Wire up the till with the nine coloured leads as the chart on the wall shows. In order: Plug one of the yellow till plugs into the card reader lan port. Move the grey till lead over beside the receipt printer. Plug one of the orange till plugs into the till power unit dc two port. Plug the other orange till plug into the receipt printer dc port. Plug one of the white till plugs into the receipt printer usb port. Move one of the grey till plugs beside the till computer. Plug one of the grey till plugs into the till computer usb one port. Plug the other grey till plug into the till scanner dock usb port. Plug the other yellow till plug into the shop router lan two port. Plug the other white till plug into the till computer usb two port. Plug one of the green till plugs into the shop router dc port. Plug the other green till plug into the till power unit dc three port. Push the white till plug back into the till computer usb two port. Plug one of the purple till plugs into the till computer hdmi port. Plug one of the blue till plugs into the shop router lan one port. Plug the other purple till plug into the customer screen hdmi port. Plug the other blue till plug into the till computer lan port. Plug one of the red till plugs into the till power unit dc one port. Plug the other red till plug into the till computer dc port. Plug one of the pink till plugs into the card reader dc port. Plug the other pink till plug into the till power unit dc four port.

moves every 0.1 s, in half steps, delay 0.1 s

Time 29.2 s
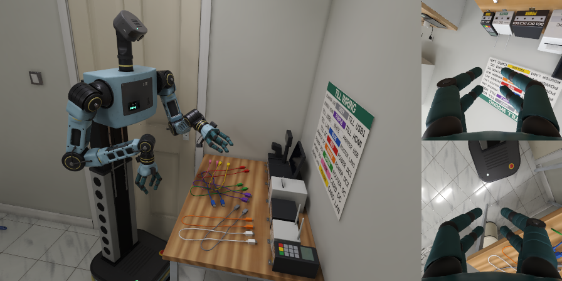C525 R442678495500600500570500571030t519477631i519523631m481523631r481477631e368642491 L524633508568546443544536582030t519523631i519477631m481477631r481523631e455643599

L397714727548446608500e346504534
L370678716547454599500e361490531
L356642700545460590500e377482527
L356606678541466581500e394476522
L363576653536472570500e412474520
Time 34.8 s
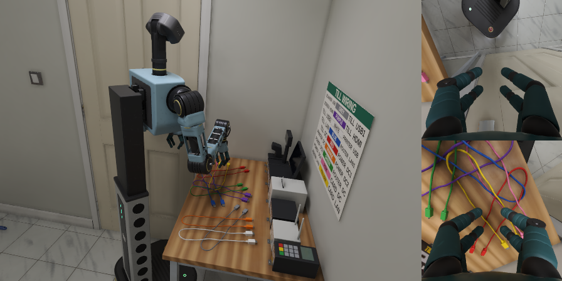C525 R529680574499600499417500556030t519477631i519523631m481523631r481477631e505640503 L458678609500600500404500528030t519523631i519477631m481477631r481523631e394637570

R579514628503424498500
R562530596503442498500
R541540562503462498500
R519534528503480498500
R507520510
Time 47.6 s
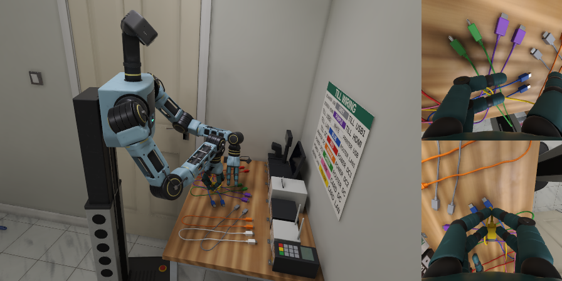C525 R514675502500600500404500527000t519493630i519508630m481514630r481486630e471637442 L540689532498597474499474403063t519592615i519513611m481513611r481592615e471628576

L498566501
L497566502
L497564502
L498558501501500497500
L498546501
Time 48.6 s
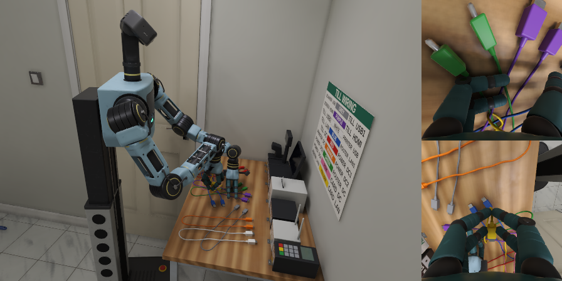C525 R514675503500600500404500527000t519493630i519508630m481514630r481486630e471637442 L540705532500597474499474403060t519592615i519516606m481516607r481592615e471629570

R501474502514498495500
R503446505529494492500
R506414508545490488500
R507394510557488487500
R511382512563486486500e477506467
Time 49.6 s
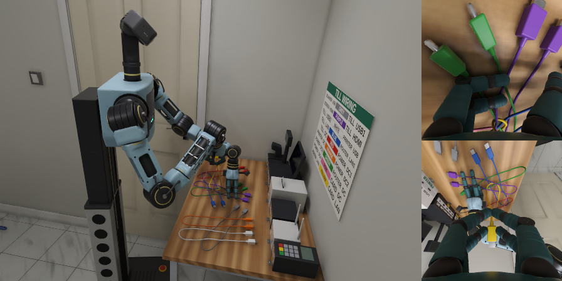C525 R517638508509581558401500514000t519494630i519507630m481514630r481486630e466639434 L540705532500597474499474403060t519592615i519516606m481516606r481592615e471629570

R503372505537492497500e540480499
R502372503534492496500e554472490
R501370502532494497500e558466489
R501372502528494498500e563460486
R501372502526496499500e565454489
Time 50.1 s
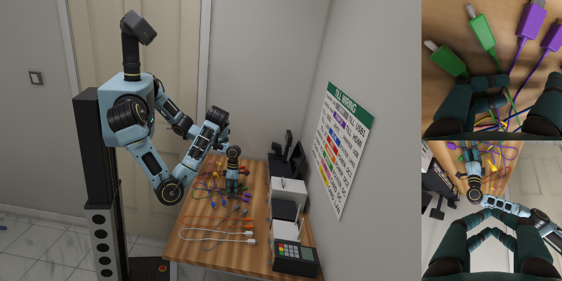C525 R517612509508565576400501510000t519494630i519507630m481506627r481494627e477633433 L540705532500597474499474403060t519592615i519516606m481517606r481592615e471629570

R501374502523496498500
R500374500523496498500
R500374500523496498500e561446504
R500372500523496498500e559440505
R500372500522496500500
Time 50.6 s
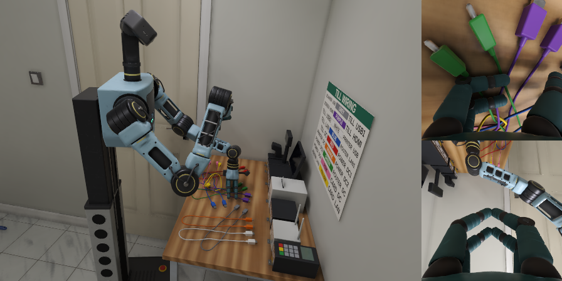C525 R518585510507552585400501507000t519494630i519507630m481506627r481494627e490622433 L540705532500597474499474403060t519592615i519516606m481517606r481592615e471629570

R500372500522496500500
R500372500522496500500
R500372500522498500500
R500372500522498500500e542432532
R500372500522498500500e538430534
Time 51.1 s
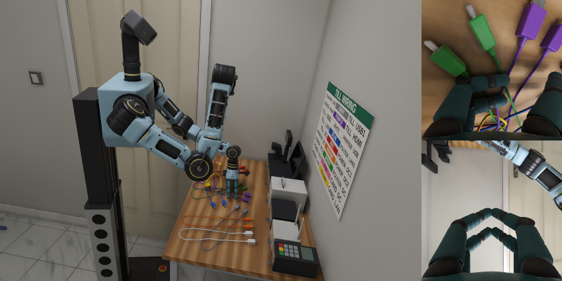C525 R518559510505539592400500505000t519494630i519507630m481506627r481494627e500608438 L540705532500597474499474403060t519592615i519516606m481517606r481592615e471629570

R500374500520496498500e534426535
R500374500522498500500
R498376501522498500500
R498390501519498499500
R500410500516498499500
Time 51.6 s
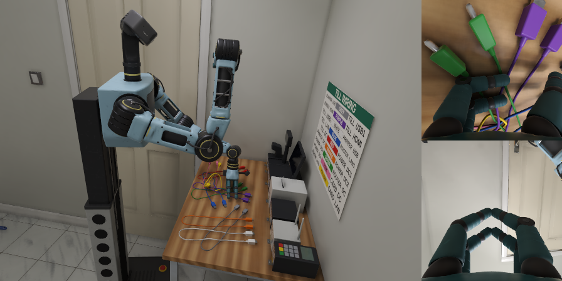C525 R518533510502527596400500502000t519494630i519507630m481506627r481494627e507593444 L540705532500597474499474403060t519592615i519516606m481517606r481592615e471629570

R500442500
hold
R499490498
hold
hold
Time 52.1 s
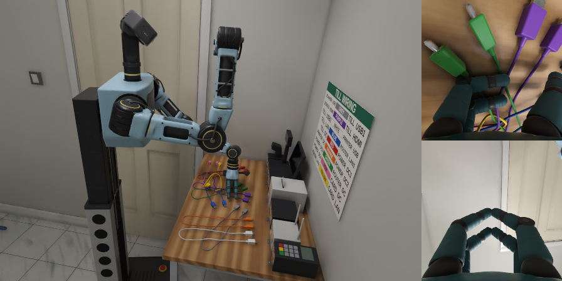C525 R518525510502522597400500502000t519494630i519507630m481506627r481494627e508588445 L540705532500597474499474403060t519592615i519516606m481517606r481592615e471629570

hold
hold
hold
R502500499
hold
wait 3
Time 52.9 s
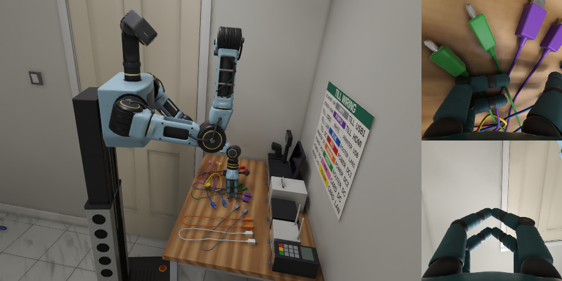C525 R518525510502522598400500502000t519494630i519507630m481506627r481494627e508588445 L540705532500597474499474403060t519592615i519516606m481517606r481592615e471629570

R502524496496500501500t500484501i500516501m500517504r500483504 L497484499t500471515i500464525m500463525r500462516
R506552491488500501500t500483501 L497458499t500462516
R513592484481500501500t500486501 L497426502r500468511
R518622480474500501500i500507501 L496406505504498502500t500482503i500475512r500483502
R521644481468500500500m500503501r500497501e476570441 L498384504508494502500t500487501r500487501
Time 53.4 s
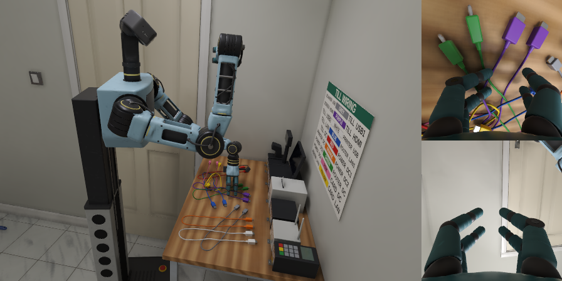C525 R521541507502532595400500502029t519477631i519522631m481522630r481478631e506595441 L540693532500597475500475403053t519553631i519483630m481483630r481554631e470629573

R517656476464500501500e470570433 L496374501516488501500t500488500r500487500
R514660471464500501500e465564425 L483388500529472504500t500489500r500488500
R516662467462500502500e460554418 L468412500541454506500t500489500r500488500
R520664469462500502500 L441446507537434508500t500488500r500488500
R521664471462500502500 L418472515526422509500t500488500r500488500
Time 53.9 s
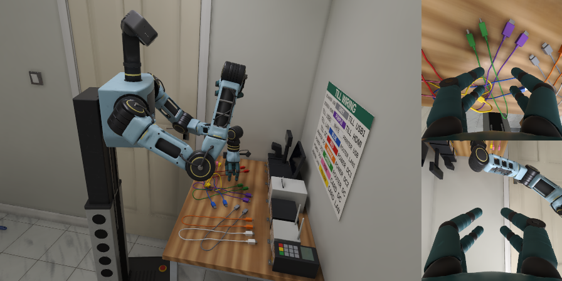C525 R525571502502552585400500503030t519477631i519523631m481523631r481477631e498609426 L536675533502600494522494403040t519536631i519480631m481480631r481538631e470628576

R521666474462500502500 L397490523513414505500t500488500r500488500
R517664476461500500500 L387498527506414505500t500488500r500488500
R517664476461498500500 L399502523502424503500t500494500r500489500
R518664473461498500500 L418504518501440502500t500495500r500495500e421540484
R517664469458496500500 L449502511501462502500i500501500m500502500e443530474
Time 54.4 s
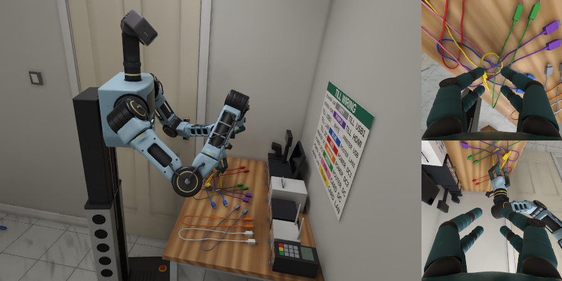C525 R529606497501573569400500502030t519477631i519523631m481523631r481477631e489617417 L517675537501600499570499429025t519522631i519480631m481480631r481522631e454637578

R513664466456494499500 L472502505i500500501m500501500r500498500
R507662464450490498500 Lm500499500
R501662463444488497500 Li500499500m500499500
R498662462441484495500
R495660462441484495500
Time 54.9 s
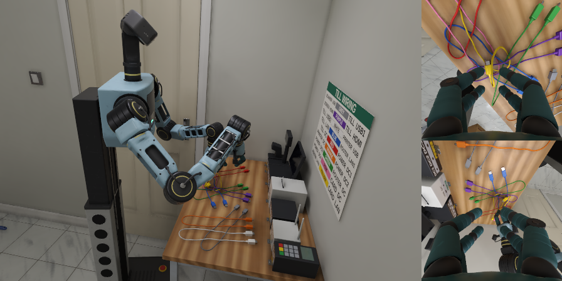C525 R531641489498592540400500494030t519477631i519523631m481523631r481477631e485619414 L514675537500600500576500435024t519520631i519480631m481480631r481520631e449639575

R495656462442484494500e499512520
R497646463445484492500e500516524 L498498501
R497620471454486493500
R497590478464488493500
R496554488
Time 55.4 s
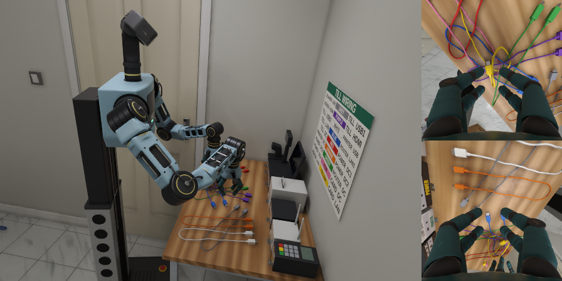C525 R531670481499600505401499484030t519477631i519523631m481523631r481477631e485622418 L514675538500600500576500435024t519520631i519480631m481480631r481520631e450639576

hold
hold
R499500498499500498500
hold
hold
hold
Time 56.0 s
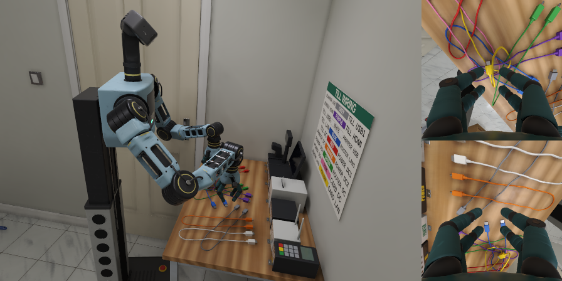C525 R531673480500600500402500482030t519477631i519523631m481523631r481477631e485622419 L514675538500600500576500435024t519520631i519480631m481480631r481520631e450639576

hold
R496498501
hold
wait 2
L497500499500522500500t500499500m500501500r500499500
L497500499500550500500t500495498i500506498m500507498r500493498
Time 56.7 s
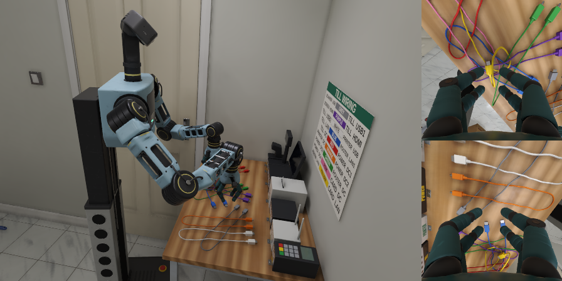C525 R531673480500600500402500482030t519477631i519523631m481523631r481477631e485622419 L513675538500600500574500433024t519520631i519480631m481480631r481520631e450639576

L499500498500584500500t500498500i500503500m500502500r500497500
L499500498500606500500t500495498i500507498m500507498r500493498
L499500498500620500500t500501501i500499501m500499501r500501501e530470547
L497500499500626500500i500499501
L496500498500630500500
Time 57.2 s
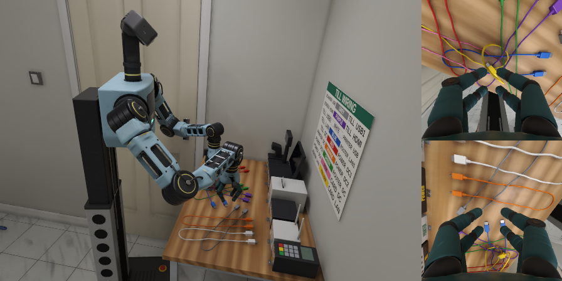C525 R531673480500600500402500482030t519477631i519523631m481523631r481477631e485622419 L514675537500600501511501401017t519517631i519483631m481484631r481516631e454635584

L496500498498630501500t500501500
L498498497498630501500
L499498498498630501500
L499498498500630500500
L497500499500630500500
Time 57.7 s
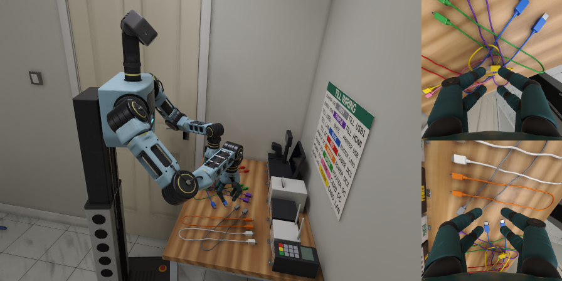C525 R531673480500600500402500482030t519477631i519523631m481523631r481477631e485622419 L513675537500600501427500432019t519518631i519483631m481483631r481517631e460628590

L498500497500630500500e527466525
L498500497498628501500
L498500497498628501500
L499500498498624501500
L497498499500610500500
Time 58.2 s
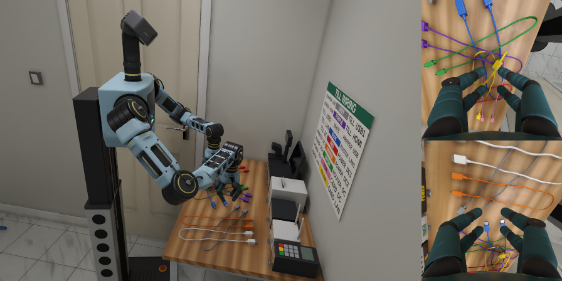C525 R531673480500600500402500482030t519477631i519523631m481523631r481477631e485622419 L513675536500600500401500517019t519518631i519483631m481483631r481517631e464622595

L497502499502588499500
L496514498508556497500
L498528497514528493500
L498538497519510489500
L496540498521502488500
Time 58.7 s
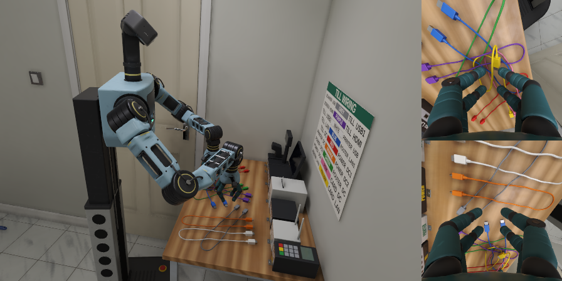C525 R531673480500600500402500482030t519477631i519523631m481523631r481477631e485622419 L513679536504600506416500554019t519518631i519483631m481483631r481517631e467621595

L496528498515500490500
hold
hold
hold
L498500501
